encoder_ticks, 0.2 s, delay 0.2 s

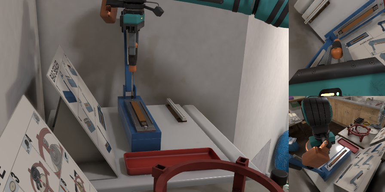R joints 36 13 69 -2 97 -5, 645 -432 251, 0 -4 -100, 52 86 -4, 31. Camera 975 570 429, -33 -89 -31, -94 34 2
2456,2201,2829,2026,3147,1991,31

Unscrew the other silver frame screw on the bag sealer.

2459,2204,2827,2029,3148,1305,22
